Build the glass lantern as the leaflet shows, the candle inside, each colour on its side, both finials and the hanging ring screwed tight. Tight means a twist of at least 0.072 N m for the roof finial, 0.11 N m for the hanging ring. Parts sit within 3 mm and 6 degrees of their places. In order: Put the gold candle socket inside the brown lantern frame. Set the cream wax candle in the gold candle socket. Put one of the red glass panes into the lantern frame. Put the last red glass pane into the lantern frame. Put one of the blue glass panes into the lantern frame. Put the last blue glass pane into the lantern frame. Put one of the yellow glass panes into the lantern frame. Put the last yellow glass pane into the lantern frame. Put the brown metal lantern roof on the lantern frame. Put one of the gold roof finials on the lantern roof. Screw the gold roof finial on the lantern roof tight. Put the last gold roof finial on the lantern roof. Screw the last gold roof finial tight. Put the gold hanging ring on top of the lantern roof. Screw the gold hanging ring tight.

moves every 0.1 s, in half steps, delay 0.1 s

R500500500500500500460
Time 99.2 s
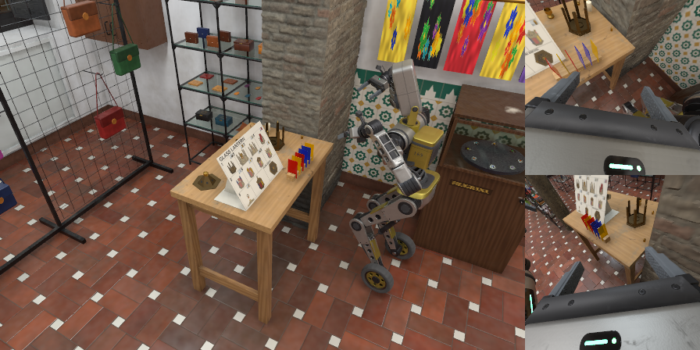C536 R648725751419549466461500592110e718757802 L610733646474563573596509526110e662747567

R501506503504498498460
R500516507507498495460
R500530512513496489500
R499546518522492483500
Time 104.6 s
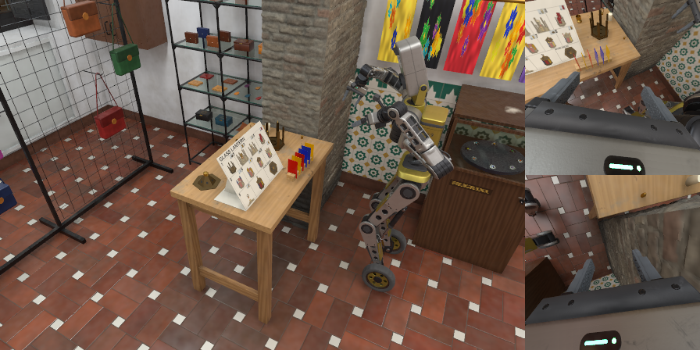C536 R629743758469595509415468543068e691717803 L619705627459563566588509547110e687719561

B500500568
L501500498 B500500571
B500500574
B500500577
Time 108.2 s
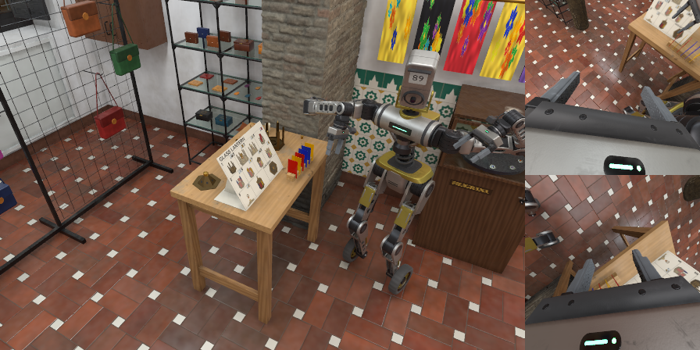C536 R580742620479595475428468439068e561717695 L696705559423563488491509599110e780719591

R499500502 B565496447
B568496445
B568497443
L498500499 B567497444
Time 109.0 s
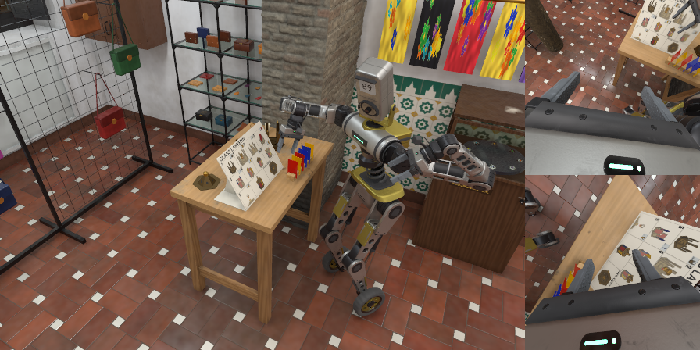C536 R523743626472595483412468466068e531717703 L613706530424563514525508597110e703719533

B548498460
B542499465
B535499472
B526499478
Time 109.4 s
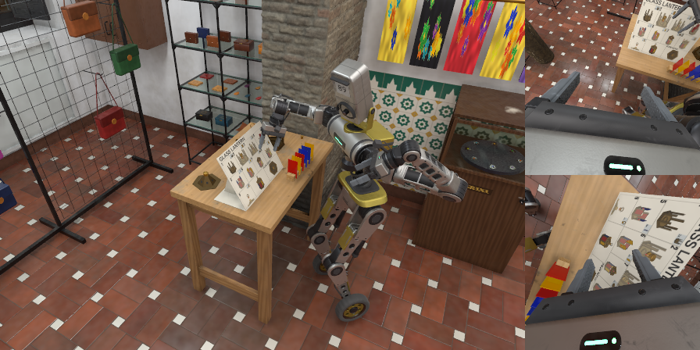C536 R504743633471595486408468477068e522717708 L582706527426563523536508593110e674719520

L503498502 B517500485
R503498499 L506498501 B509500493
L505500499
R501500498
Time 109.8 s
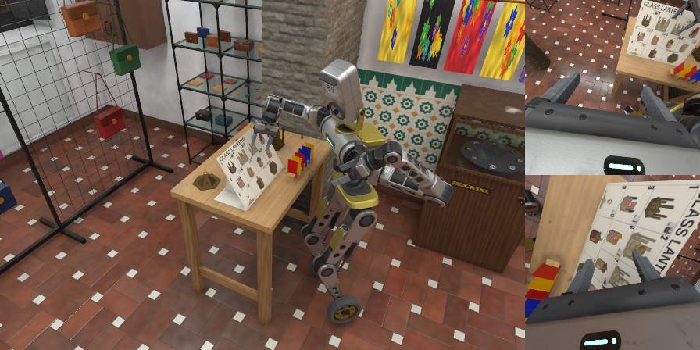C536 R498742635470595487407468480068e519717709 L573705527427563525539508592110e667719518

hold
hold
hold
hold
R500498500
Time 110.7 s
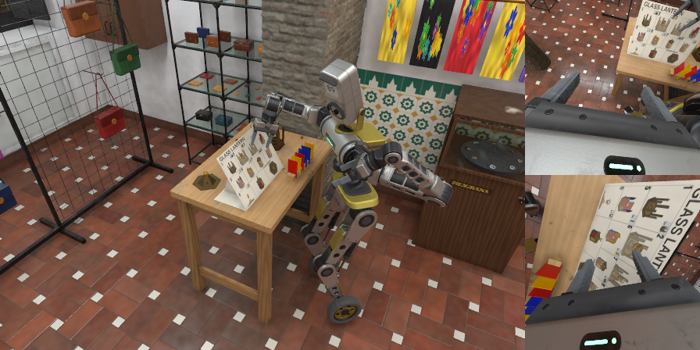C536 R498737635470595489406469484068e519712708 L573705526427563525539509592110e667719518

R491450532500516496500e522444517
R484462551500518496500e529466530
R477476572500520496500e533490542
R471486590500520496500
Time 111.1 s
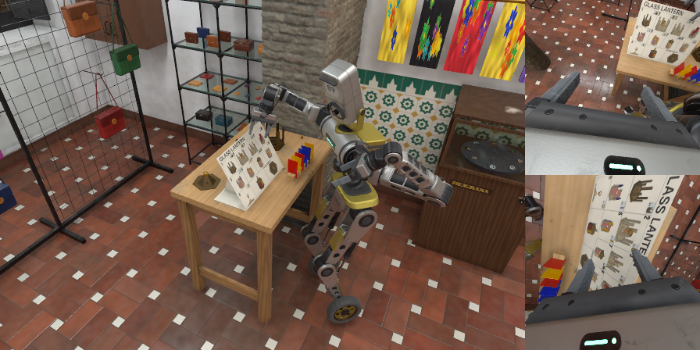C536 R496729644472596493404472495068e523704712 L573706526427563525539509592110e667719518

R469492598499520495500
R469494598499520495500
R469494598501522494500
R469494598501522494500
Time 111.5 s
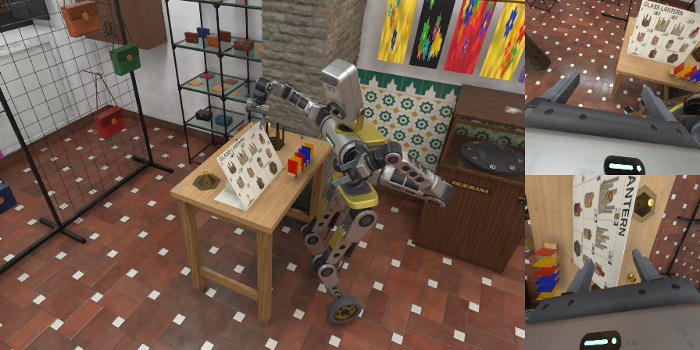C536 R489727665476597496403476511068e532707723 L573705527427563525539509592110e667719518

R468494599500520496500
R468494599500520496500
R469494598500522496500
R469494598500522496500
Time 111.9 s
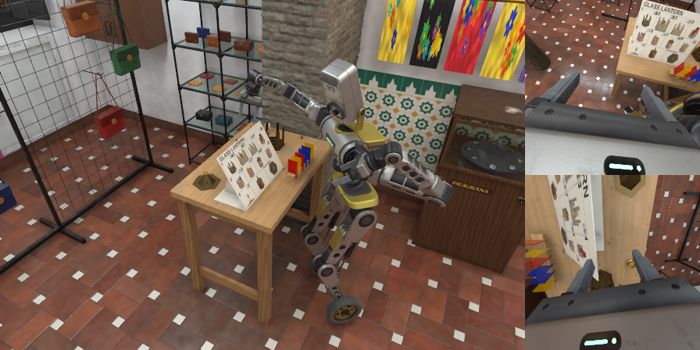C536 R481725690480598500406481528068e539709729 L573705527427563525539509592110e667719518

R467494597500522496500
R468494599501522494500
R468494599501520494500
R467494597500520496500e497484494
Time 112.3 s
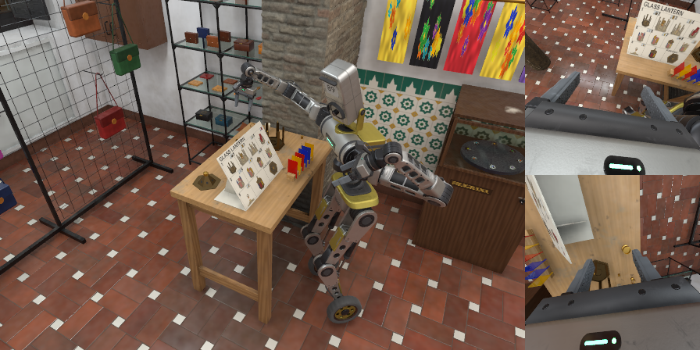C536 R473724712485599502411486543068e539709730 L573705527427563525539509592110e667719518

R467494597502522497500
R468494595502522497500
R470504587500520496500
R473516575500520496500
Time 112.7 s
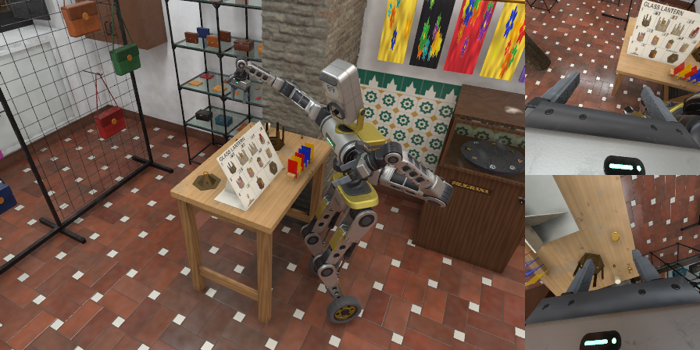C536 R467724730489599503418489556068e537706727 L573705527427563525539509592110e667719518

R480538555502522497500
R486560536500522496500
R493582517499520497500
R498596503498520499500
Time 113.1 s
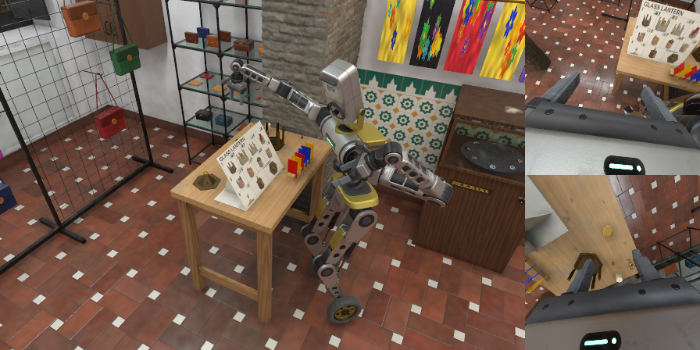C536 R464734741494600504427493568068e532706723 L573705526427563525539509592110e667719518

R500602500497522498500
R500602500496522495500
R501602498496520495500
R501602498498520496500
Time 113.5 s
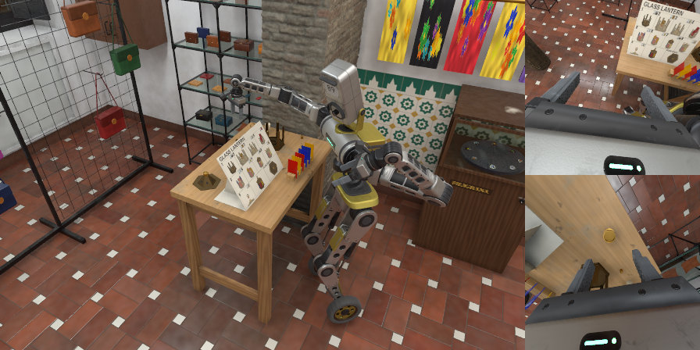C536 R464760741498600502441497581068e535717728 L573705526427563525539509592110e667719518

R500594500497518498500
R500582500497516498500
R500560500498510499500
R499540497498504499500
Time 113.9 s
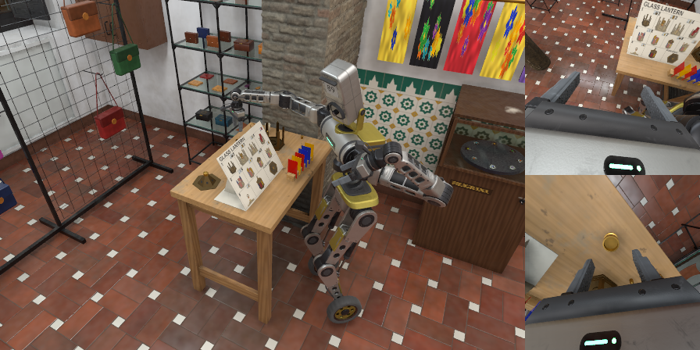C536 R464778741500600500450500587068e535723728 L573705527427563525539509592110e667719518

R500526500
R500516500500500500500
R500508500
hold
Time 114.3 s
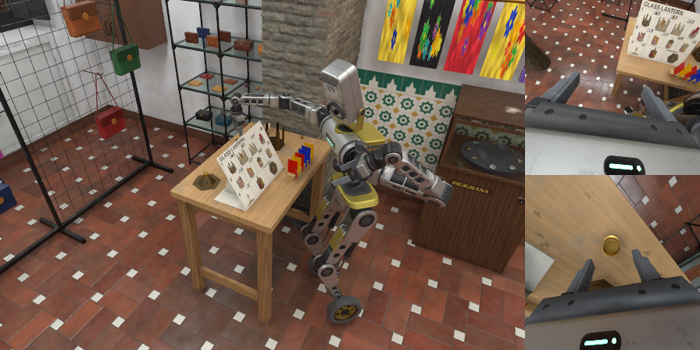C536 R464782741500600500451500587068e535724727 L573705527427563525539509592110e667719518

hold
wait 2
R500508500
R500520500
R501536498
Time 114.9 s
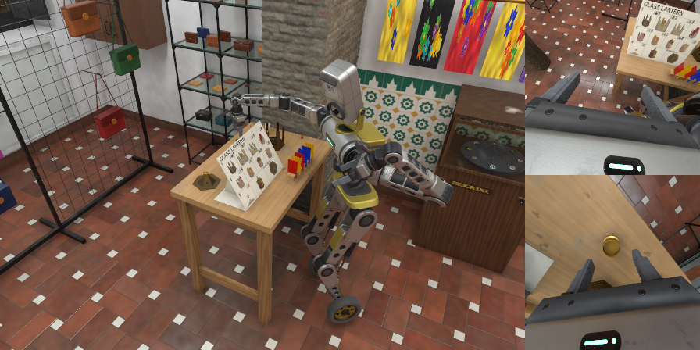C536 R464783741500600500451500587068e535725727 L573705526427563525539509592110e667719518

R501546498
R503548499
R501544498
R501532498
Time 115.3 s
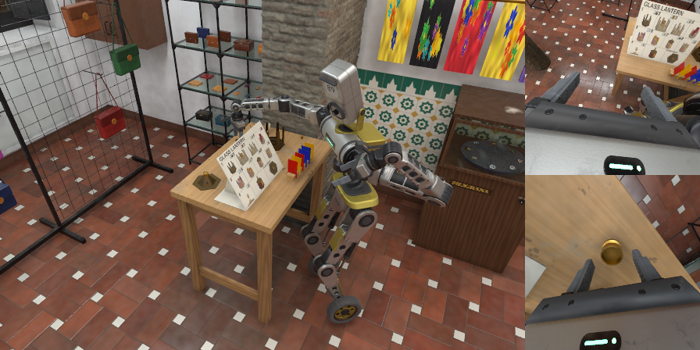C536 R464794740500600500451500587068e534729726 L573705527427563525539509592110e667719518

R501518498
R500508500
hold
hold
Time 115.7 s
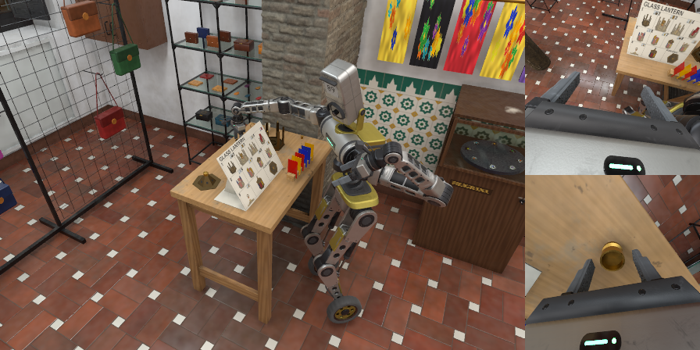C536 R464797740500600500451500587068e534730726 L573705527427563525539509592110e667719518

R500500500500500500460
R500500500500500500460
R500500500500500500460
R500500500500500500490
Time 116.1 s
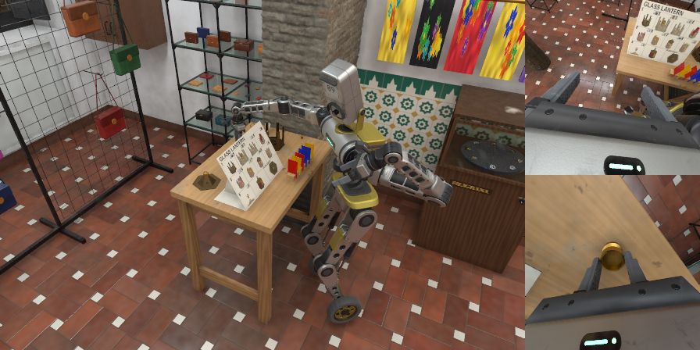C536 R464797740500600500451500587041e534730726 L573705527427563525539509592110e667719518

R500500500500500500490
R500500500500500500490
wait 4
R500494500
R500488500
R500476500
R500462500
R500442500
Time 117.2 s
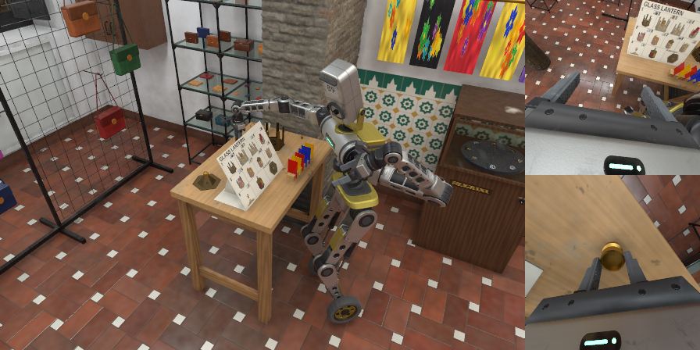C536 R464793740500600500451500587041e535728727 L573705527427563525539509592110e667719518

R502426501
R507416500
R514414499500498500500
R531424502
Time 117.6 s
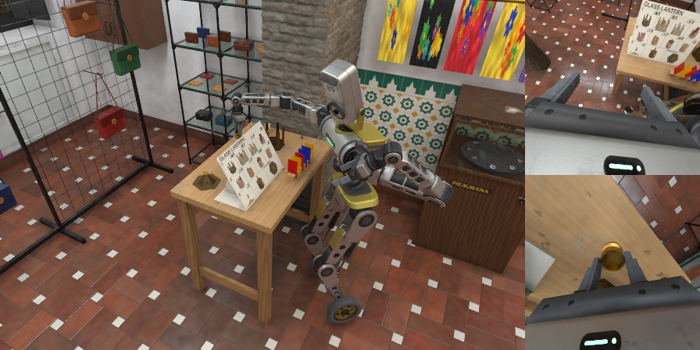C536 R465776740500600500451500587041e538722729 L573705527427563525539509592110e667719518

R550436501
R571450504
R586462503498498499500
R593468503
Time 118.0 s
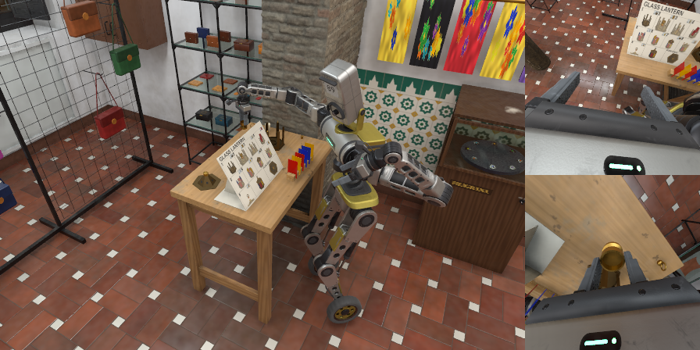C536 R478763741499600501450499587041e552719738 L573705527427563525539509592110e667719518

R595468504
R595468504
R593470503498498499500
R590474504
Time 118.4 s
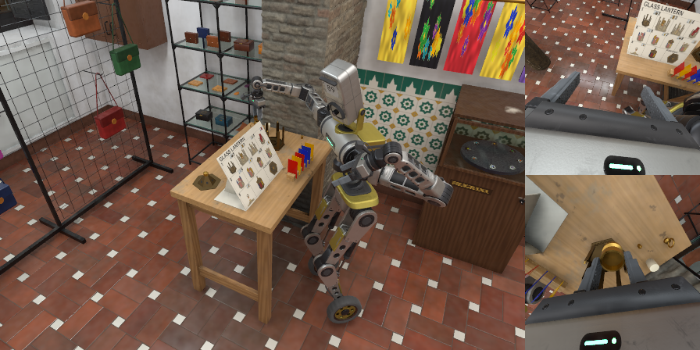C536 R496757742499600500449499586041e567718743 L573705527427563525539509592110e667719518

R582478501e572506507
R563488502
R543500502499498497500
R522512501e529488498
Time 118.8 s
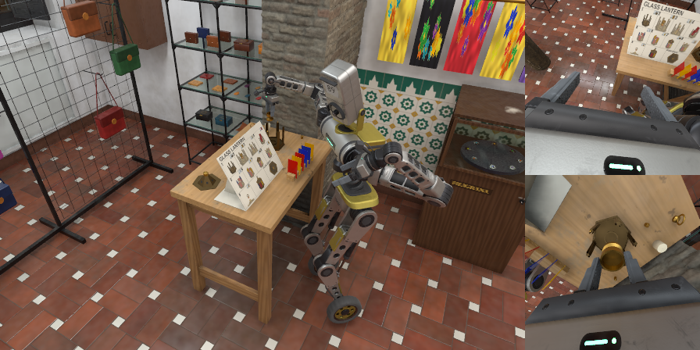C536 R514752743499600500449500586041e583719745 L573705527427563525539509592110e667719517

R509520501500500500500
R503518499
R501512498
hold
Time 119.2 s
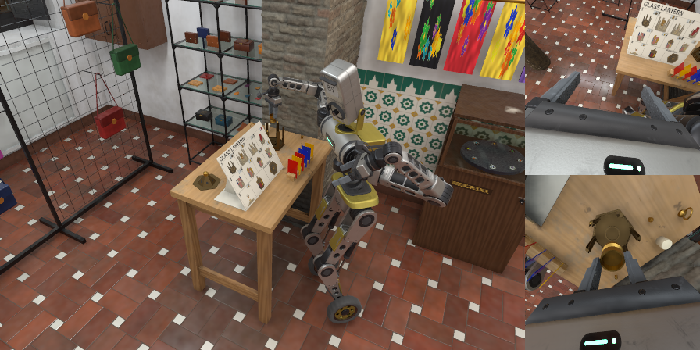C536 R517756743500600500448500586041e587717745 L573705527427563525539509592110e667719518

hold
hold
R499508502
R499518502
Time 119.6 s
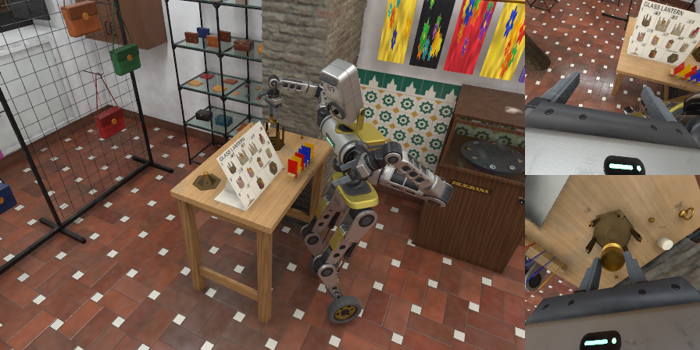C536 R517756743500600500448500586041e587717745 L573705527427563525539509592110e667719518

R498532499
R499546497
R500562500
R500574500
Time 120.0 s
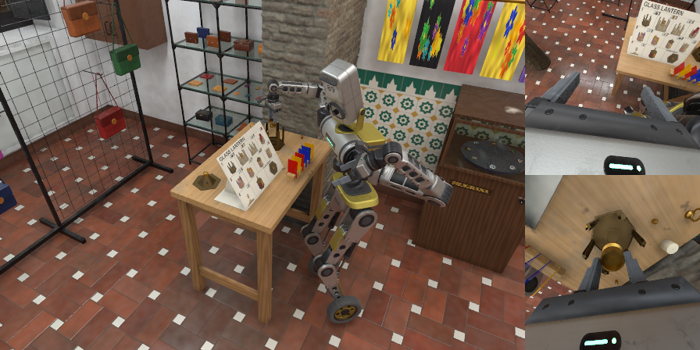C536 R517767743500600500448500586041e589717744 L573705527427563525539509592110e667719518

R500578500
R500576500e497504501
R500566500e490508501
R498550499
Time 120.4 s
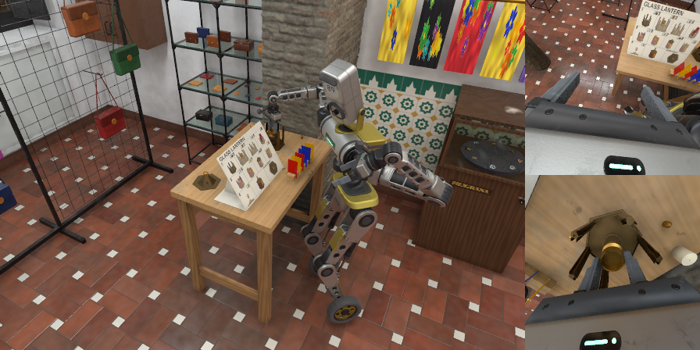C536 R517784743500600500448500586041e588717744 L573705527427563525539509592110e667719518

R500532500
R500518500
hold
hold
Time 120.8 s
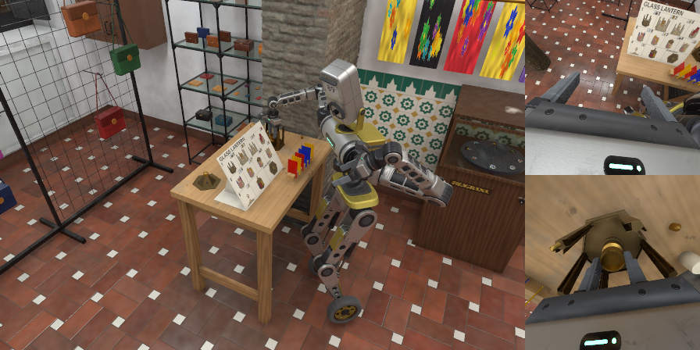C536 R517789743500600500448500586041e587717745 L573705527427563525539509592110e667719518

hold
hold
R500500500
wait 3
R500500500
R500504500
R500508500
R502510501
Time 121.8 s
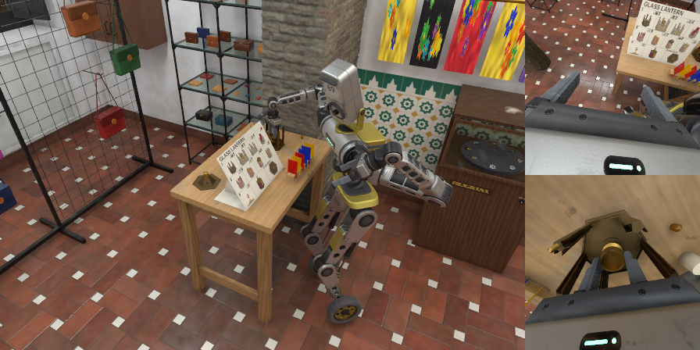C536 R517790743500600500448500586041e587717745 L573705527427563525539509592110e667719518

R502510501
R500510500
R500510500
R500508500
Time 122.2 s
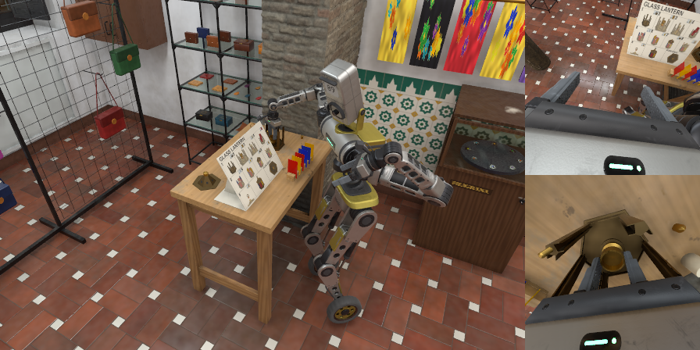C536 R517792743500600500448500586041e586717745 L573705527427563525539509592110e667719518

R500504500
R500502500
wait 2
R500502500500500500516
hold
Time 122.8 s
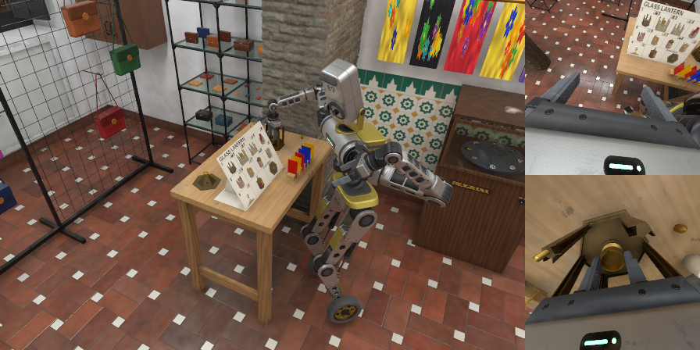C536 R517793743500600500448500586041e586717745 L573705526427563525539509592110e667719518

hold
hold
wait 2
R500482500
R500460500
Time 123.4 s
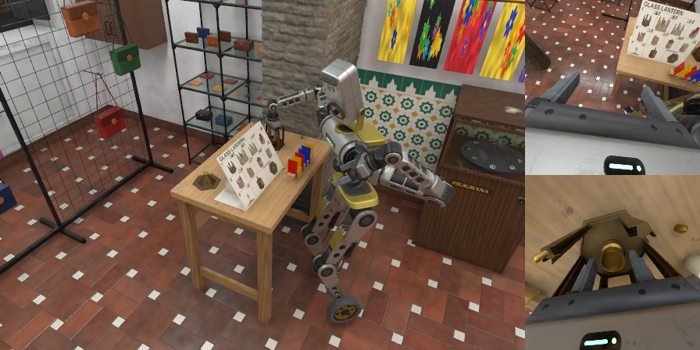C536 R517793743500600500448500586057e586717745 L573705527427563525539509592110e667719518

R500432500
R500410500500500500505e514502499
R500410500500506500500e514506499
R500422500499514502500
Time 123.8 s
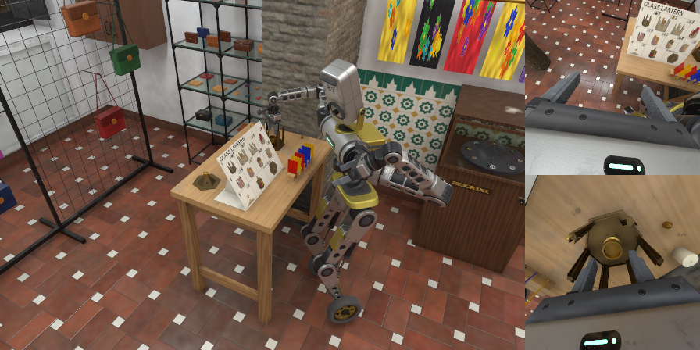C536 R517776743499600500449500586062e589717744 L573705527427563525539509592110e667719518

R498442499498524503500
R498458499498532503500
R498466499500534504500
R499468502500536504500
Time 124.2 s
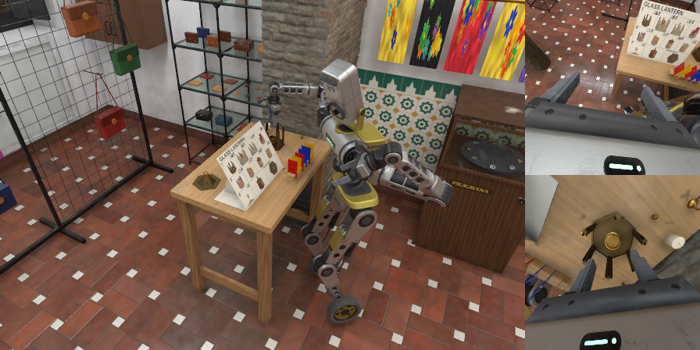C536 R517765743497600499464500593062e590717744 L573705527427563525539509592110e667719518

R499470502499538506500
R499472502499536506500
R496480507500536504500e504506500
R495490513501536505500
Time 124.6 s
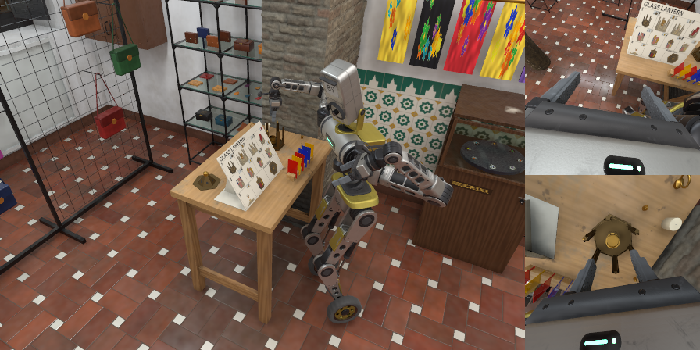C536 R516758743493600500491499600062e591716744 L573705527427563525539509592110e667719518

R495500520502536504500
R497508526505536503500
R495512529505536503500
R495514529505536503500
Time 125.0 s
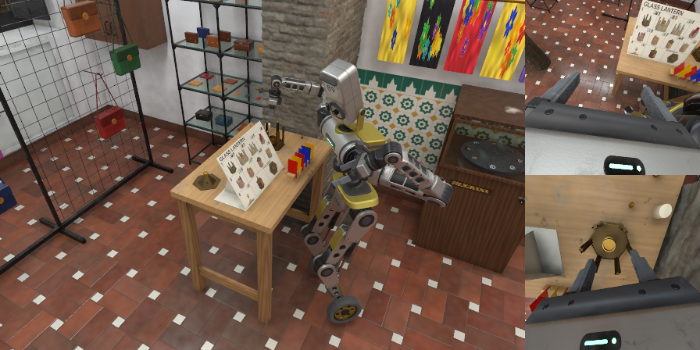C536 R515758748490599506523497597062e592716744 L573705527427563525539509592110e667719518

R495516529507536504500
R495516529507536504500
R496514530507536504500e495506501
R496514530507536504500
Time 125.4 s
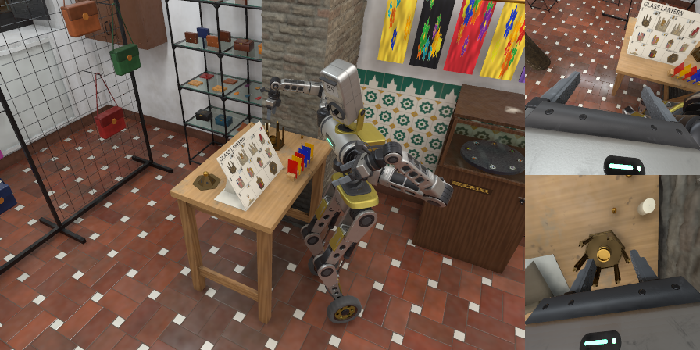C536 R514761755490599513549494587062e591717744 L573705526427563525539509592110e667719518

R495514529505536503500
R496514530505536503500
R496516530507536504500
R496516530507536504500
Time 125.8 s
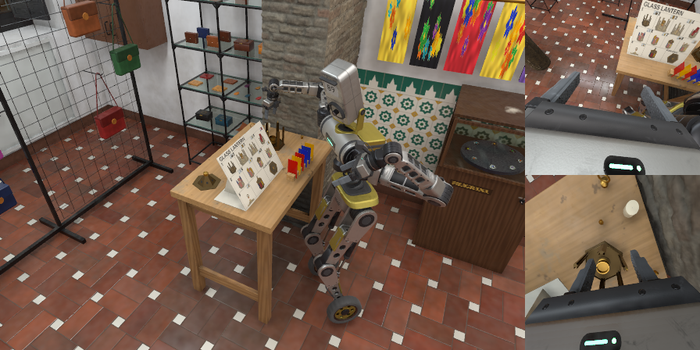C536 R513765762492598520571492569062e589716744 L573705527427563525539509592110e667719518

R495514529505536503500
R496514530505536503500
R497514529507536504500
R497514529507536504500
